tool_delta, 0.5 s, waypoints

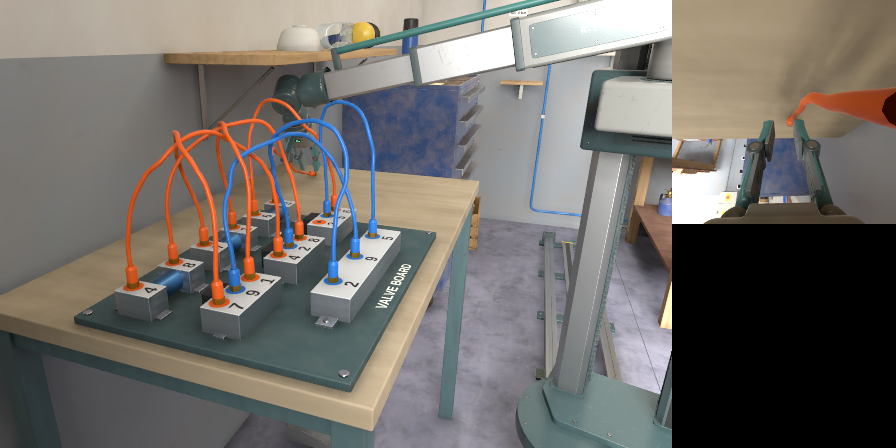R -69 305 1312, 17 82 54, -95 0 30, 24. Base. Camera 355, 0 34 94, 100 0 0

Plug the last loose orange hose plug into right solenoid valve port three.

R499505500499499499500 B500500500
